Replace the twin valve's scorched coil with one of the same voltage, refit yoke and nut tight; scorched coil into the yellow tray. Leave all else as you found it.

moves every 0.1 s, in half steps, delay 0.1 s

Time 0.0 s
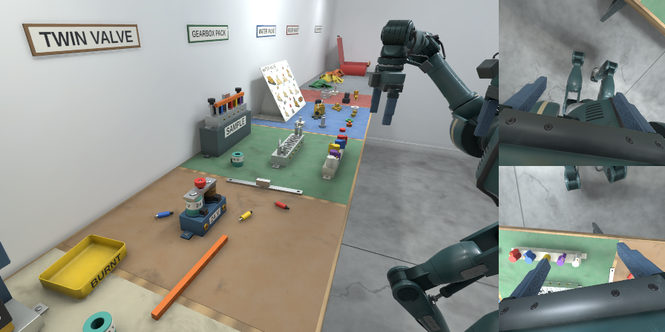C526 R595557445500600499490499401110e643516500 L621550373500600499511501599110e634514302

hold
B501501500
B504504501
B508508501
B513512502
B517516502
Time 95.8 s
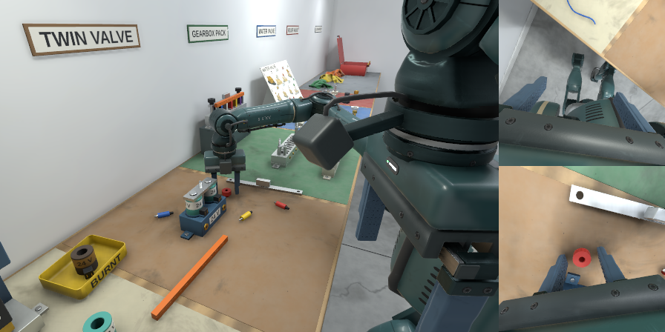C526 R484609425500600500599500513050e554554452 L532550293500600499502501600110e552514223

R500500500
hold
hold
hold
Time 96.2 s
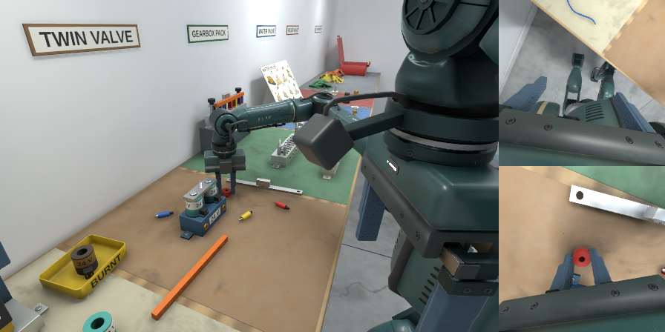C526 R484609425500600500599500513027e554554452 L532550293500600499502501600110e552514223

R500498500
R500484500
R500466500
R500458500
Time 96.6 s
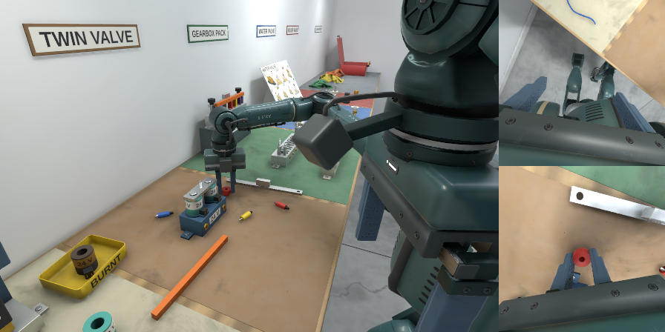C526 R484607425500600500599500513026e554554452 L532550293500600499502501600110e552514223

R500462500
R500476500
hold
hold
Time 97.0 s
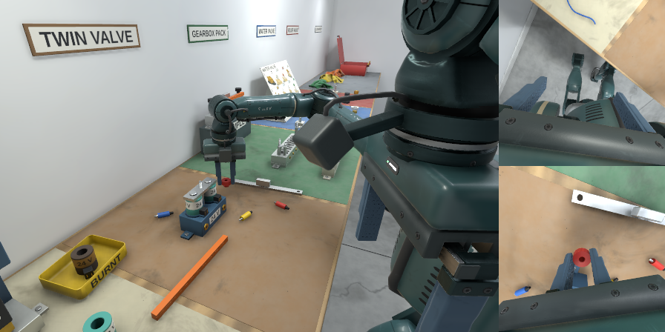C526 R484600425500600500599500513026e554552452 L532550293500600499502501600110e552514223

hold
R500480500500494500500
R498456500500486500500e499480494
R496428497500478500500
R495414493500472500500
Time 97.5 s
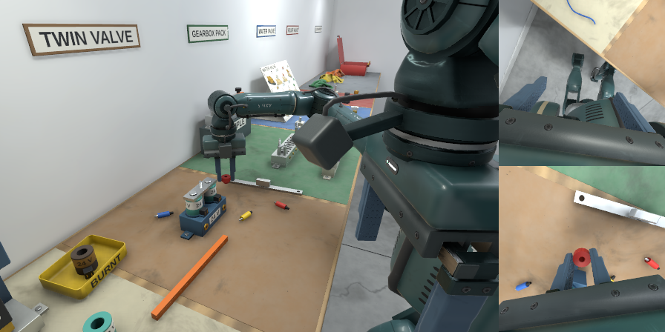C526 R484596425500600500598500517026e553550451 L532550293500600499502501600110e552514223

R490418478500468500500
R483434462500466500500
R473456441500466500500
R466476426500466500500
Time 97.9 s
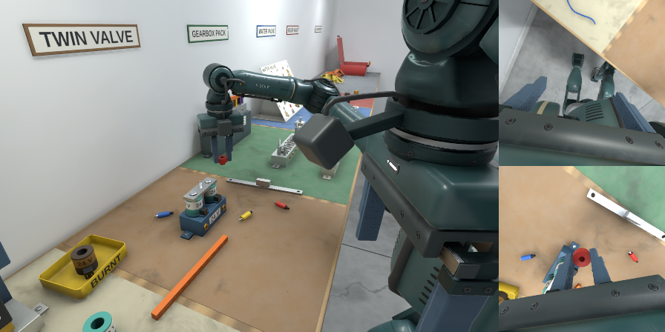C526 R482579420500600500592500539026e550543447 L532550293500600499502501600110e552514223

R462492415500468500500
R462498415500470500500e453480452
R470500429500476500500e462484458
R478500449500482500500e472490468
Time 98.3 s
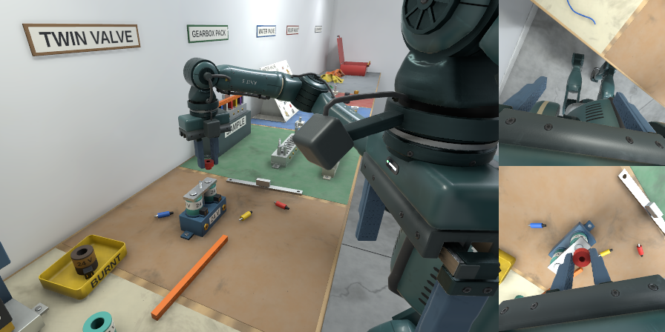C526 R474576403500600500580500560026e539539437 L532550293500600499502501600110e552514223

R488502471
hold
R500500500
hold
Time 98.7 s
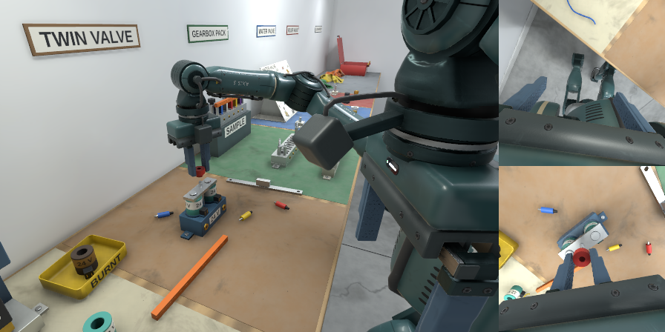C526 R471576396500600500575499566026e535537432 L532550292500600499502501600110e552514223

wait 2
R500502502
R500506502
R500510500
R500512500
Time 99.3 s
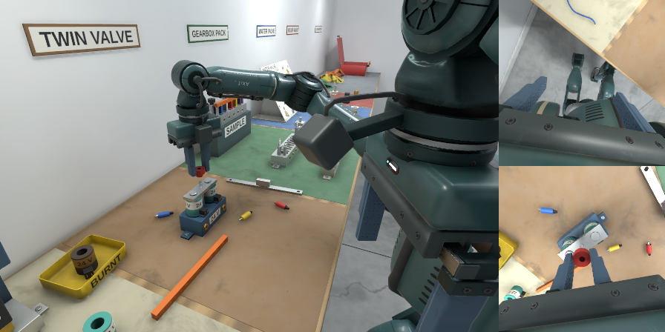C526 R471577396500600500575500566026e535537432 L532550293500600499502501600110e552514223

R500512500500498502500
R500510500500496502500
R500508500500490500500
R500508500500480500500
